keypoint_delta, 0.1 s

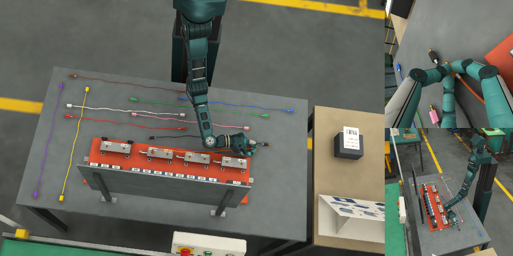R 415 1905 701, 79 61 4, -61 79 -3, 4, tips 0 -3 152, 12 7 151, -12 7 151. Base. Camera 1927, 6 92 38, 100 -6 0

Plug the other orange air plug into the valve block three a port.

R497496501498504499503497500t500504498i495497498m505497498
